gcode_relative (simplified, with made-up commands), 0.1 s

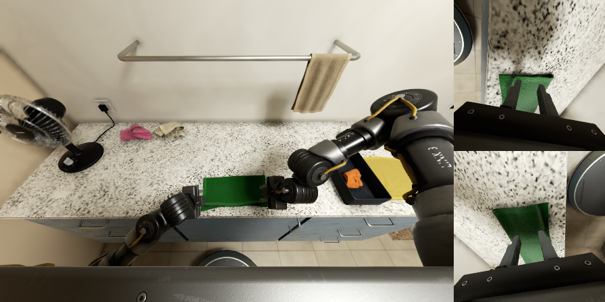R 392 -150 333, 36 26 -89, -93 3 -37, 36. L 389 113 308, 54 -14 -83, 84 9 53, 34. Base. Head 0 50. Camera 126 -2 920, 64 0 -77, 0 -100 0

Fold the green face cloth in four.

T1 G91 G1 X3.5 Y7.8 Z0.9 A-1.3 B0.0 C3.7 S36.2
T2 G91 G1 X1.2 Y7.9 Z4.3 A-0.9 B1.7 C-0.2 S33.5
